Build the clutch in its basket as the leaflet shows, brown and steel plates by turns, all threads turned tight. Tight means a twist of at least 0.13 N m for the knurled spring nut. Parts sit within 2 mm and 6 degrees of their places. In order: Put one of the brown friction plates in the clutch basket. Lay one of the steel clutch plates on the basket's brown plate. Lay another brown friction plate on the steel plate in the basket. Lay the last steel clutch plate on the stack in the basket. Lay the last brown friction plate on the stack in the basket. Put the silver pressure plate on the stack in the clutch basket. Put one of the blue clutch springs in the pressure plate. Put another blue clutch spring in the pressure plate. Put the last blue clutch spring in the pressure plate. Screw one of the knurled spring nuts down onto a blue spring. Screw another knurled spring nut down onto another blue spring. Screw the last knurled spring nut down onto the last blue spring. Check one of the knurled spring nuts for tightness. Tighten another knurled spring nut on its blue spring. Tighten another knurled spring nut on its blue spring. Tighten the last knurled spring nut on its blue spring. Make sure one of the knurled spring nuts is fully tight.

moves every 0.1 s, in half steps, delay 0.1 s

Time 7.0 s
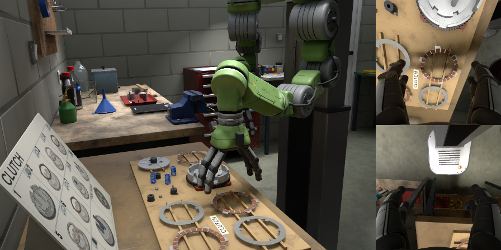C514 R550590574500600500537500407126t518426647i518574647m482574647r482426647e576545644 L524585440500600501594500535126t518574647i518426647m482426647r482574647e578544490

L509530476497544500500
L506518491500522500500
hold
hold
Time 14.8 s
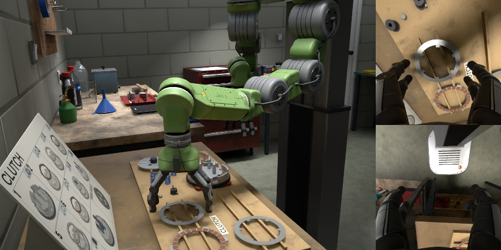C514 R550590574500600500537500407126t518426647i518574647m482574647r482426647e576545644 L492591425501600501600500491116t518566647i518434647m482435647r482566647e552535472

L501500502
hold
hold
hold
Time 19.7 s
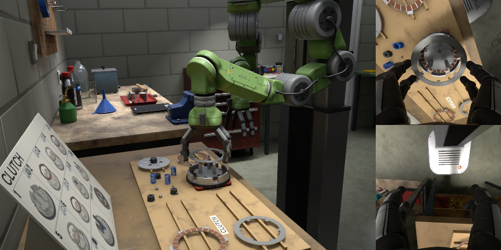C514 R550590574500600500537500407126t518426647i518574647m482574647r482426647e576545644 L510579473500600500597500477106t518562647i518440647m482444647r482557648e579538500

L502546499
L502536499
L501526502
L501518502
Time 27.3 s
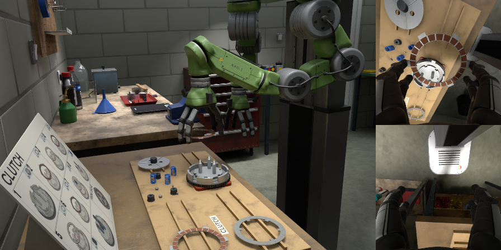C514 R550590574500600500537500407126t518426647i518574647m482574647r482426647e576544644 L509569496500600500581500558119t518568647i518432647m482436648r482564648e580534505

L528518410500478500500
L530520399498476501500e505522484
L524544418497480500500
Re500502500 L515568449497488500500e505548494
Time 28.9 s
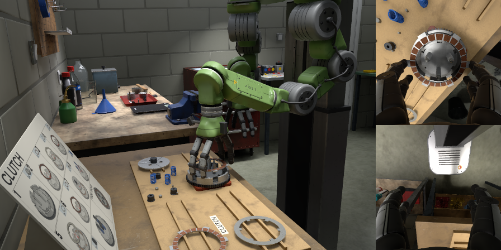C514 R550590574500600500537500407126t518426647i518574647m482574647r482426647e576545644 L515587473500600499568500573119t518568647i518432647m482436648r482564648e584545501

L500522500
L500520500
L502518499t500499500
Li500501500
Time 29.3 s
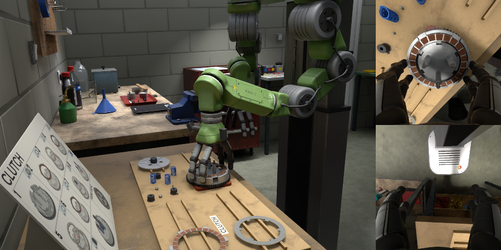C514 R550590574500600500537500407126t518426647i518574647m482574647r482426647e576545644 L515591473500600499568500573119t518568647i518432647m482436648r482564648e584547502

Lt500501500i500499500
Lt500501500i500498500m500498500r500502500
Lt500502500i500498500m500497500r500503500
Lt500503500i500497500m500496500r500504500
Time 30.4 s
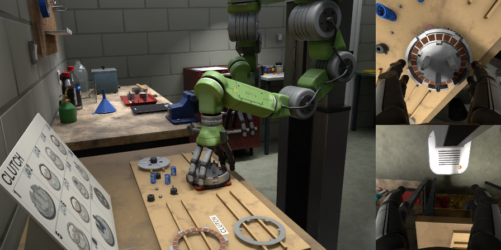C514 R550590574500600500537500407126t518426647i518574647m482574647r482426647e576545644 L515593473500600499568500573126t518574647i518426647m482426647r482573647e584548502

hold
Lr500501500
L502496499t500497500i500502500m500503500r500498500
L502478499t500495500i500505500m500505500r500495500
L504460492500502500500
L515450459500506500500t500496499i500504499m500503499r500496499
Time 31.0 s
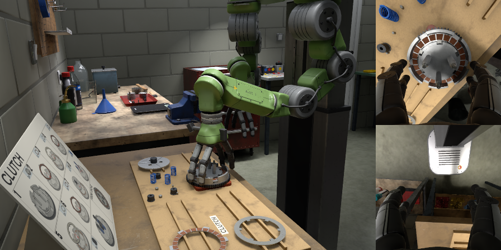C514 R550590574500600500537500407126t518426647i518574647m482574647r482426647e576545644 L515590473500600499569500573124t518570647i518430647m482430647r482570647e584547502

L526452424500512500500t500498500i500501500m500501500r500499500
L533464396500516500500i500503501m500503501r500497501
L536480387500518500500i500501500m500501500r500499500e484478465
L538492383500518500500t500499501i500504501m500504501r500496501e483482460
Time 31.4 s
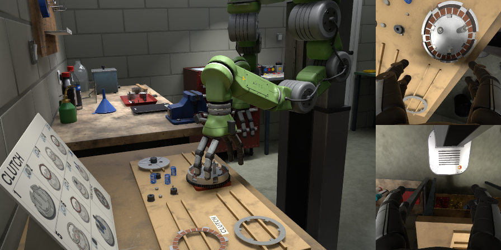C514 R550590574500600500537500407126t518426647i518574647m482574647r482426647e576545644 L520581457500600500575500566119t518568647i518433647m482433647r482567647e582542498

L538498383500518500500e483486453
L536504384499518498500t500499499i500499499m500499499r500501499e481498447
Re500500500 L538506386497518500500t500498500i500502500m500501500r500498500e481506440
L538512386497518500500m500501500
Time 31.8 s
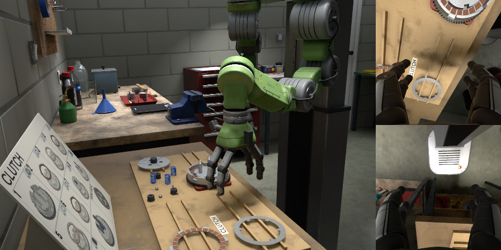C514 R550590574500600500537500407126t518426647i518574647m482574647r482426647e576545644 L527581433500600501583499556116t518567647i518435647m482435647r482565647e578539488

L538518386497518500500t500501500i500498500m500499500r500502500
L534530391497518500500t500501499m500498499
L531536403498516501500
L522538432498512501500
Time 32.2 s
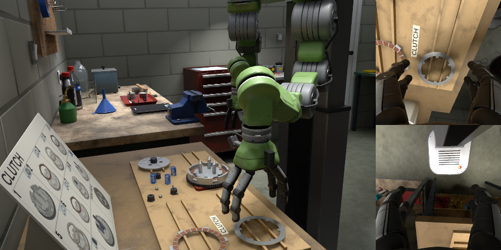C514 R550590574500600500537500407126t518426647i518574647m482574647r482426647e576545644 L534586410500600501589499545117t518567647i518434647m482434647r482566647e575541474

L513534463
L505520489
hold
L500498503
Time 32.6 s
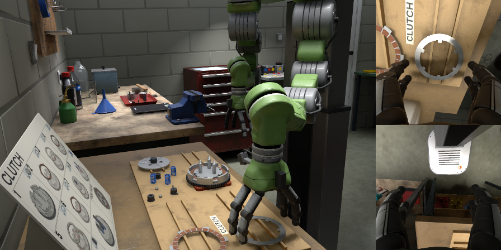C514 R550590574500600500537500407126t518426647i518574647m482574647r482426647e576545644 L537592403500600501591500542117t518567646i518433647m482433646r482567647e574543468

hold
L501502502
L502512503
L502522503
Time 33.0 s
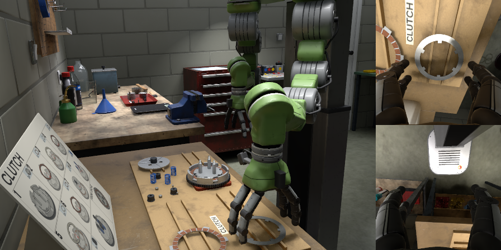C514 R550590574500600500537500407126t518426647i518574647m482574647r482426647e576545644 L537592403500600500591500542117t518567646i518433647m482433646r482567647e574543468

L502524503
L500518503497502500500
L501510502
L501502502500500500500
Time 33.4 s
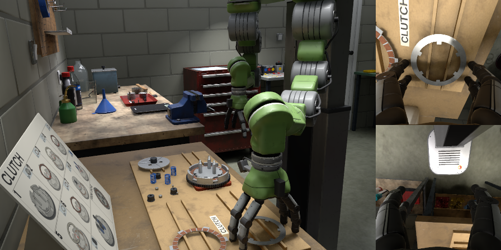C514 R550590574500600500537500407126t518426647i518574647m482574647r482426647e576545644 L537597403500600499591500541117t518567646i518433647m482433646r482567647e575545469

hold
Lt500495500i500501499m500503500r500499499
Lt500493500i500504499m500506500r500496499
hold
Li500505500m500505500r500495500
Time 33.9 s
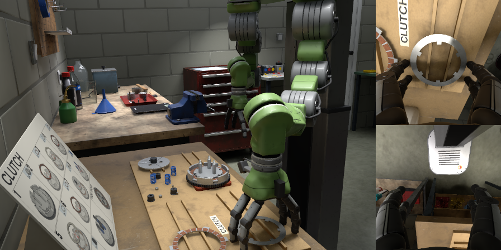C514 R550590574500600500537500407126t518426647i518574647m482574647r482426647e576545644 L537597403500600500591500541112t518563646i518435647m482436647r482565647e575545469

Lt500503500i500502500m500501500r500498500
Lt500500501i500506501m500504501r500495501
Li500505501
Lt500496501i500506501m500505501r500495501
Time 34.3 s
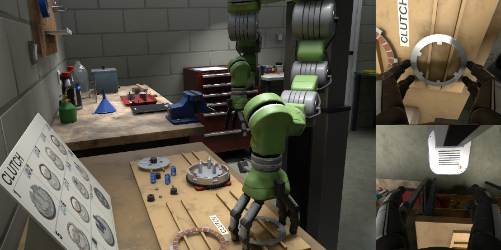C514 R550590574500600500537500407126t518426647i518574647m482574647r482426647e576545644 L537597403500600500591500541108t518563647i518439646m482441647r482560647e575545469

Lr500496501
Lt500496500i500505501r500497500
hold
Li500506501
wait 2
L501500504
hold
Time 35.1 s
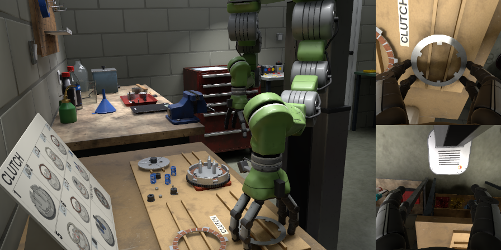C514 R550590574500600500537500407126t518426647i518574647m482574647r482426647e576545644 L537597403500600500591500541106t518562646i518439647m482443647r482555647e575545469

Li500505501m500501500r500501500
Lt500497501i500504501
Lm500500499
L501484504t500498501i500503501m500499500r500502500
L499460508i500503500r500503500
L491434529498496501500
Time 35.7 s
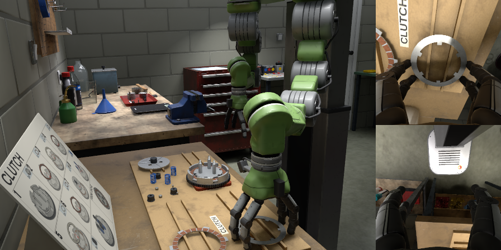C514 R550590574500600500537500407126t518426647i518574647m482574647r482426647e576545644 L537596404500600500591500541107t518562647i518439647m482444647r482556647e575545470

L481420561500490500500t500497500i500505500m500502500r500499500
L473424595500484500500t500496500i500505501m500504500
L465440615500482500500t500495500i500506501m500505500r500496500
L462460627502480499500
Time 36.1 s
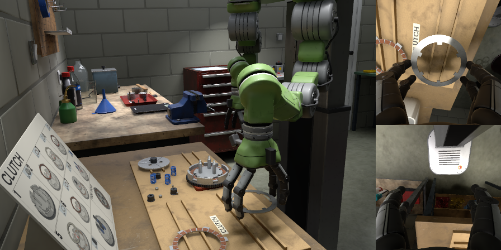C514 R550590574500600500537500407126t518426647i518574647m482574647r482426647e576545644 L533582414500600499588501547106t518562647i518440646m482444647r482556647e575540477

L459472630503480500500t500496501m500501500r500499500
L459484630503480500500t500497501i500505501m500499500r500501500e518486561
L459492630503480500500i500504501m500498500r500502500e516500553
L458500632503478500500e513510545
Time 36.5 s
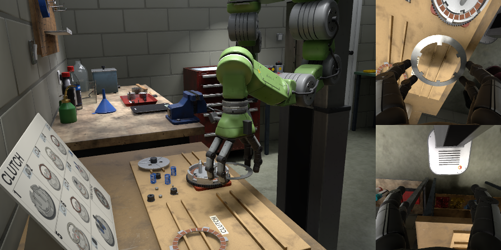C514 R550590574500600500537500407126t518426647i518574647m482574647r482426647e576545644 L525576441500600498581501559106t518562647i518439646m482447647r482554647e579536491

L458506632503478500500t500498501m500498500r500502500e512508541
L464510616503482500500t500498500i500504500e511504532
L472514590503486500500e507502520
L483516557503490500500m500499500e504504512
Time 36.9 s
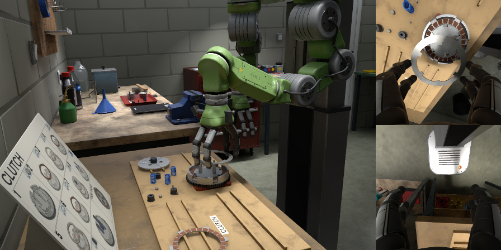C514 R550590574500600500537500407126t518426647i518574647m482574647r482426647e576545644 L517576466500600498572501570107t518562647i518439647m482445647r482556647e583537500

L492510526i500503500e501502504
Li500503501e500500500
hold
hold
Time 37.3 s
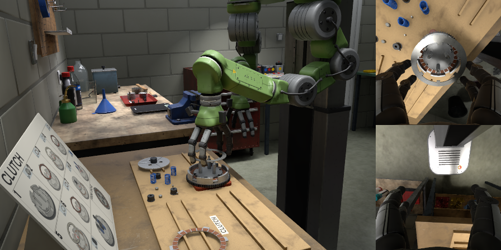C514 R550590574500600500537500407126t518426647i518574647m482574647r482426647e576545644 L515579474500600499569500573107t518562646i518439646m482444647r482556647e583538501

L501498502
L501502502
L500516500i500504501
L500534500
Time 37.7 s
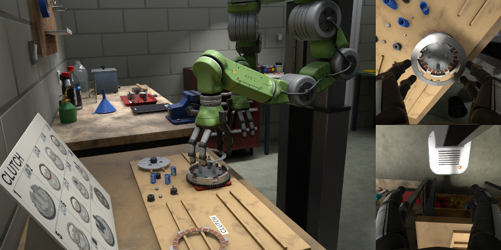C514 R550590574500600500537500407126t518426647i518574647m482574647r482426647e576545644 L515579474500600500569500573107t518562646i518439646m482444647r482556647e583538501

L502544499
L502546499t500497501i500505501m500501500r500499500
L502536499t500496501m500502500
L500526500i500506501r500498500
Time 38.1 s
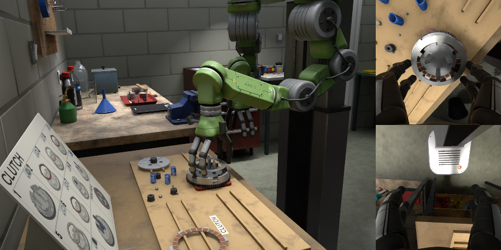C514 R550590574500600500537500407126t518426647i518574647m482574647r482426647e576545644 L515587474500600500569500573107t518562646i518439647m482444647r482556647e584543502

L501518502
L501518502t500497500i500504500r500497500
L500512503t500499500i500501500m500502500r500499500
Lt500501500i500499500m500501500r500501500
